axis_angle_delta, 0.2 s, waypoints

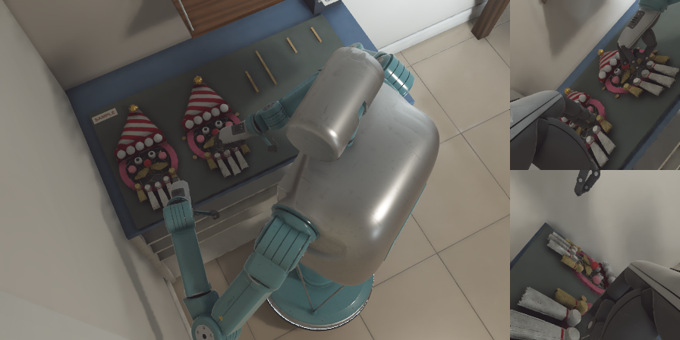R 421 -28 59, 25 21 -94, 73 61 33, 0, tips 21 44 80, 17 48 125, 6 43 74. L 378 209 163, 0 0 -100, -77 64 0, 96, tips 15 12 123, 21 -106 124, 4 -106 125. Base. Camera -78 497 1553, 23 -32 -92, -84 -55 -2

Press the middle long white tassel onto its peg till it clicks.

right position: -0.5 -0.6 -0.9; rotation: 0.40 0.37 0.84 0.5; thumb: 0.0 0.0 0.0; index: 0.0 0.0 0.0; middle: 0.0 0.0 0.0
left position: 0.0 0.1 0.0
base: 0.1 0.0 0.0
